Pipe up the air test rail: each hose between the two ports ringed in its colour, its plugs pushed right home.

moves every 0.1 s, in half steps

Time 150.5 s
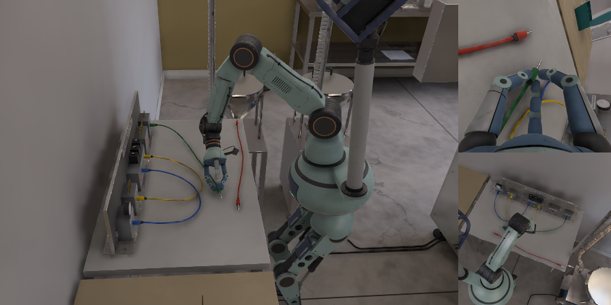C534 R492738546514555417419458459013t500486650i514507647m489508651e515624589

R500500500
hold
hold
R500488508500508500500
R500476516502518500500
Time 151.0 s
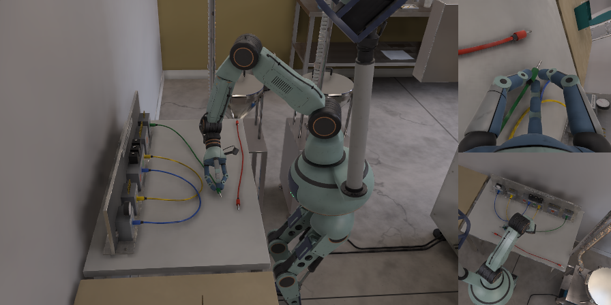C534 R492737547512554417418458461013t500486650i514507647m489508651e516623589

R495468524503528497500
R488468527503536497500
R477474527502538498500
R467480526502538498500
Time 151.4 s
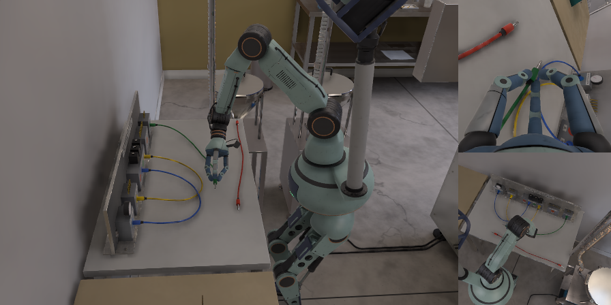C534 R489731553493556417410460481013t500486650i514507647m489508651e523615592

R457488526503538497500
R454496522503538497500
R450498523504540499500
R450498523504540499500
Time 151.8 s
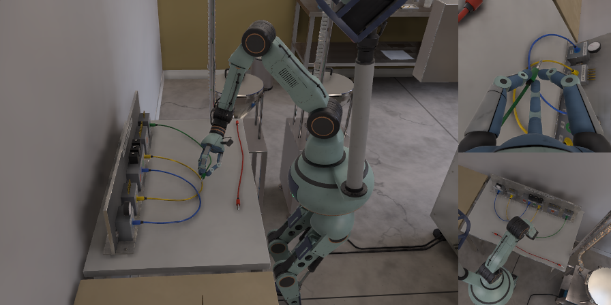C534 R479729557473558423408462504013t500486650i514507647m489508651e526613592

R450498523502538498500
R450498523502538498500
R450498523504538499500
R451498521504538499500
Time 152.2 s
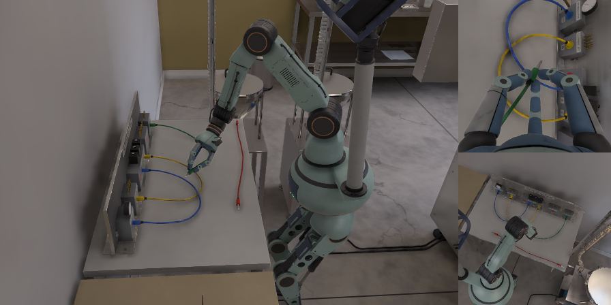C534 R468729563453560435412463529013t500486650i514507647m489508651e527611590

R451498521504540499500
R450498523503540497500
R449498521503540497500
R447496522504538499500
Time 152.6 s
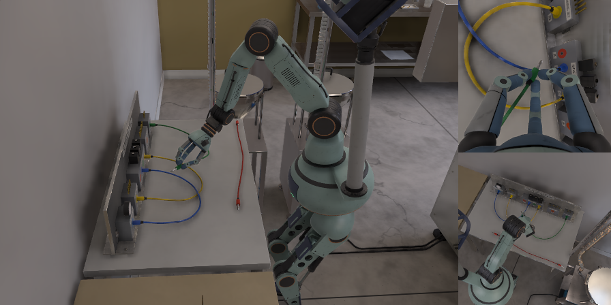C534 R455729569436562454425464556013t500486650i514507647m489508651e528610587

R447496522504538499500
R447498522503540497500
R449502519503540497500
R450506517504538499500
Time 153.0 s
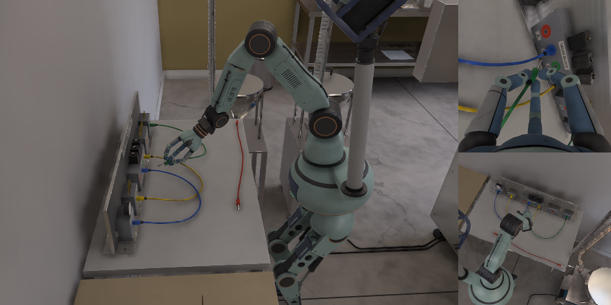C534 R445728574428564473441464572013t500486650i514507647m489508651e526610582

R452514517504538499500
R456520514504536499500
R465516508504528499500
R476512501503520497500
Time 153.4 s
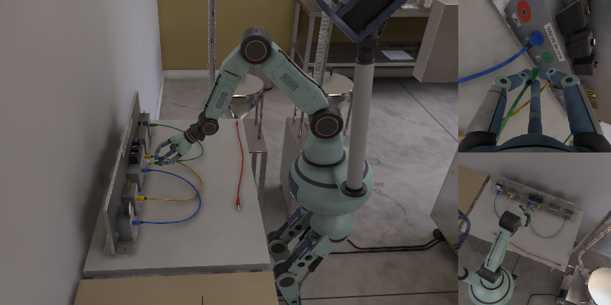C534 R435731578424565494461463585013t500486650i514507647m489508651e522614577

R485506499502510500500
R494504499500504500500
hold
hold
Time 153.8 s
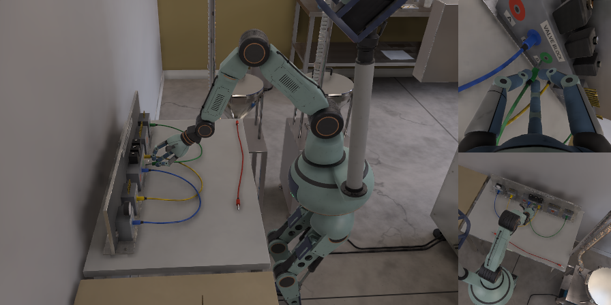C534 R432733578425566500467463587013t500486650i514507647m489508651e521616576

hold
R500498500501502506500
R500498500500504510500
R498500500500504508500
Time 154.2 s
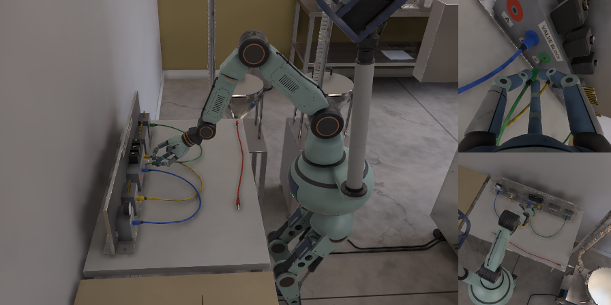C534 R432733578422562501470461587013t500486650i514507647m489508651e520616575

R494500499499502506500
R492500500499502504500
R490500500
R487500499
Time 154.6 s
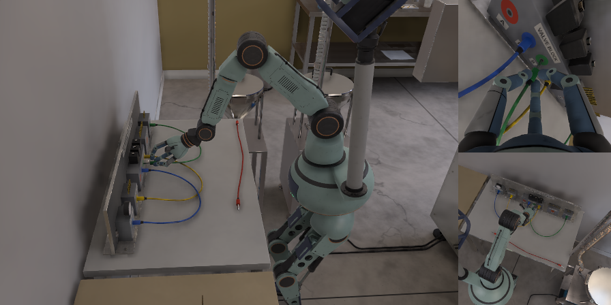C534 R430732578420560502472461588013t500486650i514507647m489509651e519617575

R487500499
R487500499
R487500499
R490500500
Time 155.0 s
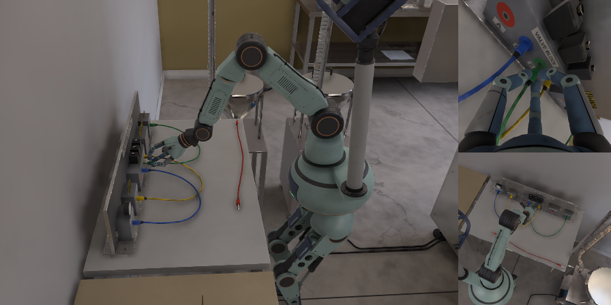C534 R428732577420561502472461588013t500486650i514507647m489508651e519618575

hold
hold
R494500499t500505498m506493497
R492500500t500502499m502497499
Rt500499500i501501500m499501500
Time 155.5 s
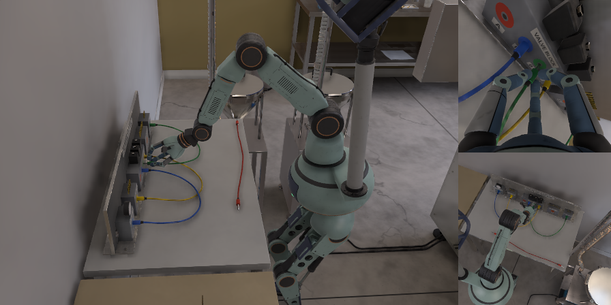C534 R427732577421561502472461588013t500486650i514507647m488508651e518618575

Rt500497500i503502500m497502500
R496500501t500495500i505503500m495503499
R498500500500500502500t500488498i510506500m488506497
R502502502500498508500t500492498i506504500m492503497
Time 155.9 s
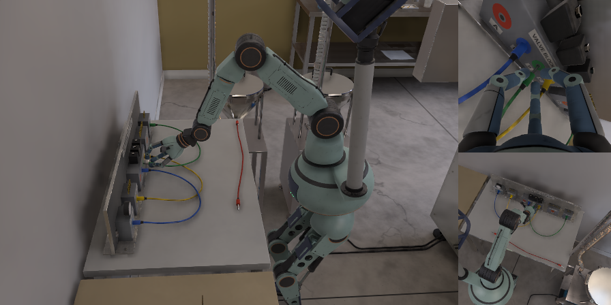C534 R426732577420560502473461588025t500480649i519510647m484511650e518619575

R506506501499496515500t500497498i501501500m496501498
R509510502500494520500m500499499
R511514502500494527500t500502499m502499499
R511514502499494531500m501499499
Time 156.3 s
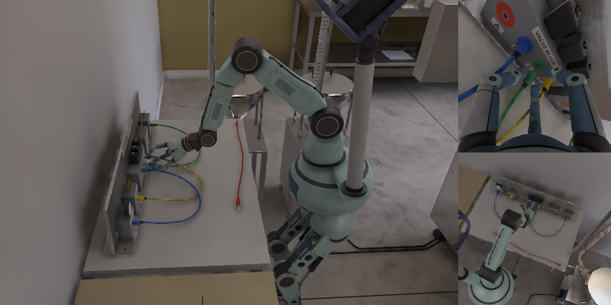C534 R428734578412548499475457587030t500477647i520511647m481512647e514623576

R513514501501492531500m501499499
R511514502500492529500
R511514502498494527500i499500500m499499500
R509512502499496523500t500501500
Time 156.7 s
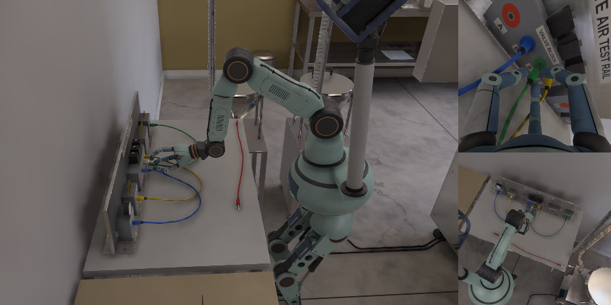C534 R429736578405530494480453586028t500478647i520511647m483511646e508633579

R506508501499496515500m497499501
R502504502500498508500
R500504502m496499501
R500504502500500502500
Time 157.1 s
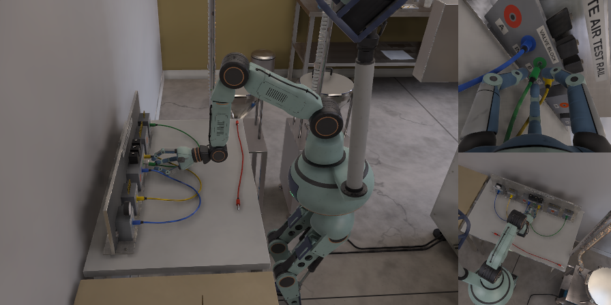C534 R430737578403521492483451586027t500479647i519511647m482511646e505638580

Rt500499500
hold
Rm497500501
Rt500505500i496497500m503498501
R500502500m504498500
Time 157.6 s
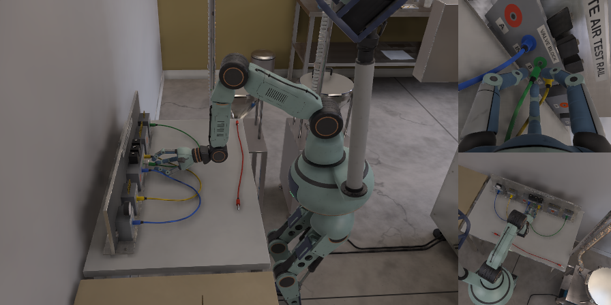C534 R431737578403521492483451585024t500480647i517510647m483510647e505638580

R502504502t500505500i495497500m505497500
R502504502t500505500i495497500m505497500
Rt500505500i495497500m504497500
R500502500t500505500i495497500m504497500
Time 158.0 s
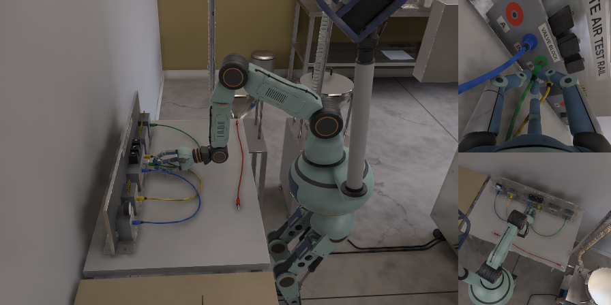C534 R431737578402521492483451585011t500486647i512507647m489507647e505639580

Rt500505500i495497500m505497500
Rt500501499i498499499m501499499
Rt500513493i483491490m516490490
R500496498t500525485i470483476m529483476
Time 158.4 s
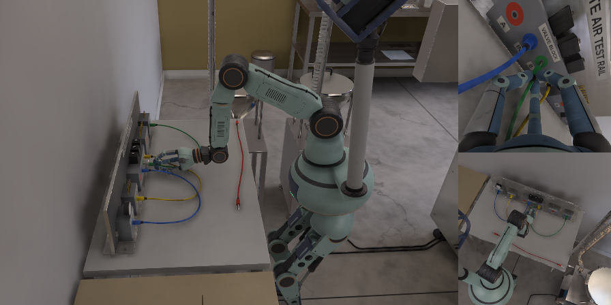C534 R431737578402521492483451586006t500488646i509506647m491506647e505639580

R500494498t500532478i463478465m537478465
R498492498i465479466
R496494499i470481470
R489494498t500527480i472482471m537477463
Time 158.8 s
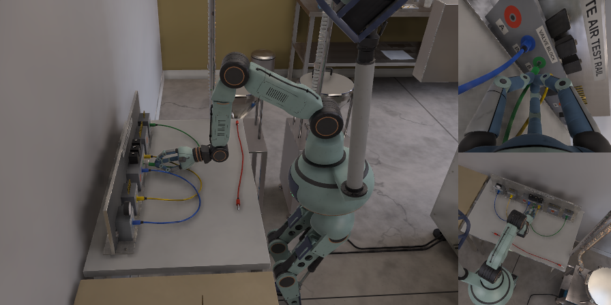C534 R431736578403521492483451586000t500493645i500503642m490507648e506637580

R481496498t500527481
R473496498i475483473
R465496498
R458496497t500526481m537477464
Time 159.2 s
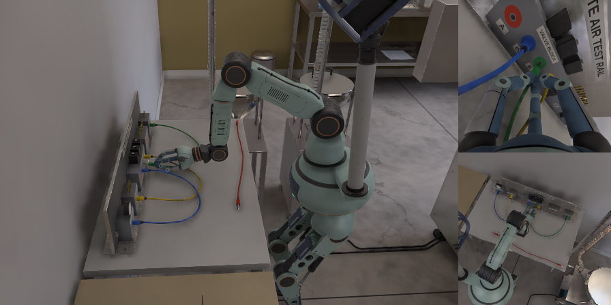C534 R431736578403523492482451586000t500493645i499502642m490507648e506637580

R450496495t500523485i479485479m533479470
R441496494t500519488i483487484m530481476
R436496496t500516491i487490489m525484481
R438500495t500514492i492493494m523487485
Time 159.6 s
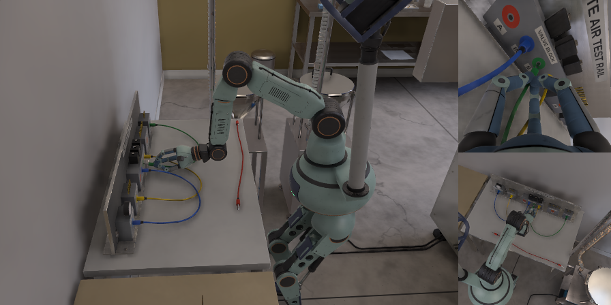C534 R430736578403523493482452586000t500491645i498500640m489506647e506637580

Rt500511495i497497499m518490490
Rt500507498i502500503m513493495
Rt500505499i504501504m511495496
hold
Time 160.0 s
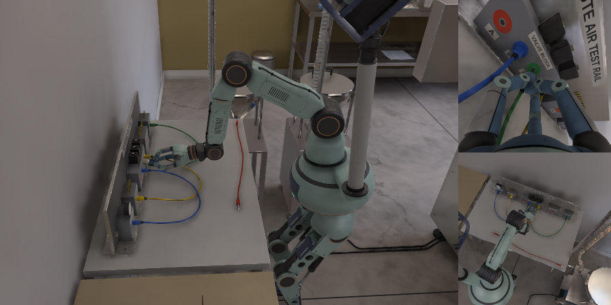C534 R426733578403521493483451586002t500493645i488495626m495504645e506636579

R467516497i514506516m504496498
R471518500
R469518501
R467518499
